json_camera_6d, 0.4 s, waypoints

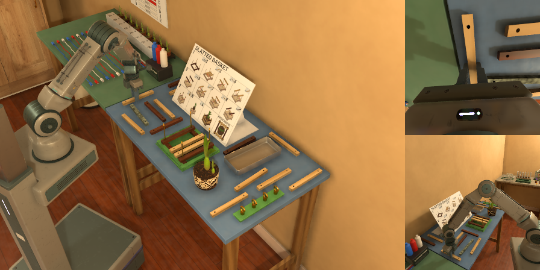R -328 -184 2144, 2 75 66, 59 53 -61, 17. Base. Camera 1298, -2 -75 -66
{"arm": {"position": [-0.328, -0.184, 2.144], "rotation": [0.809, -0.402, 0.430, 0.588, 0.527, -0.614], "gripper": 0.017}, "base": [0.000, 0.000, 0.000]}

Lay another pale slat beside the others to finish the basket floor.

{"arm": {"position": [-0.327, -0.204, 2.122], "rotation": [0.808, -0.403, 0.430, 0.588, 0.527, -0.613], "gripper": 0.000}, "base": [0.000, 0.000, 0.000]}
